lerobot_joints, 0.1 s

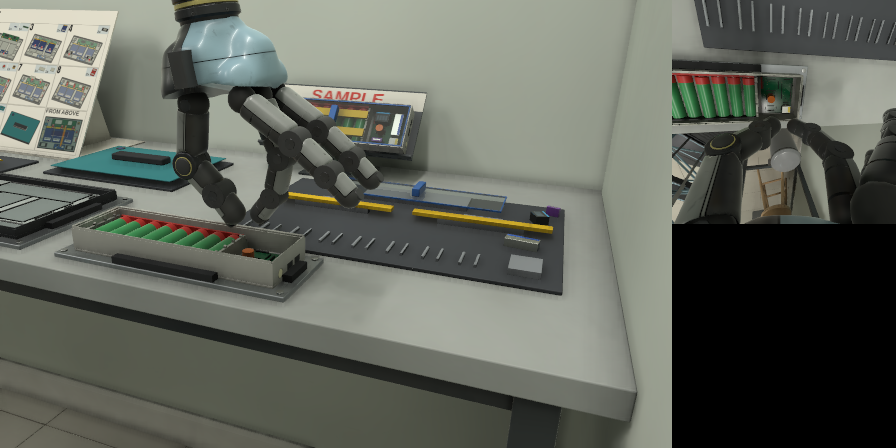R joints -28 25 -26 126 7 25 43, 600 22 88, 13 -12 -98, 71 -68 17, 7, tips 0 -16 176, 30 124 157, 0 14 178, -30 124 157. Torso joints 449. Base. Camera 467 -522 269, 37 86 -34, 92 -39 2
{"j1.pos": -28.3, "j2.pos": 24.7, "j3.pos": -25.7, "j4.pos": 126.2, "j5.pos": 7.3, "j6.pos": 24.6, "j7.pos": 42.5, "grip.pos": 5, "thumb_x.pos": 0.0, "thumb_y.pos": -16.4, "thumb_z.pos": 175.6, "index_x.pos": 30.3, "index_y.pos": 124.2, "index_z.pos": 157.0, "middle_x.pos": 0.0, "middle_y.pos": 14.3, "middle_z.pos": 178.0, "ring_x.pos": -30.3, "ring_y.pos": 124.3, "ring_z.pos": 157.0, "t1.pos": 449.1, "forward.pos": 0.0, "left.pos": 0.0, "turn_left.pos": 0.0}

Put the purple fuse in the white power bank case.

{"j1.pos": -28.1, "j2.pos": 25.0, "j3.pos": -25.5, "j4.pos": 125.9, "j5.pos": 7.5, "j6.pos": 24.8, "j7.pos": 42.4, "grip.pos": 5, "thumb_x.pos": 0.0, "thumb_y.pos": -16.6, "thumb_z.pos": 175.5, "index_x.pos": 30.3, "index_y.pos": 124.3, "index_z.pos": 156.9, "middle_x.pos": 0.0, "middle_y.pos": 14.2, "middle_z.pos": 177.9, "ring_x.pos": -30.3, "ring_y.pos": 124.4, "ring_z.pos": 156.9, "t1.pos": 449.1, "forward.pos": 7.3, "left.pos": 0.0, "turn_left.pos": 0.1}
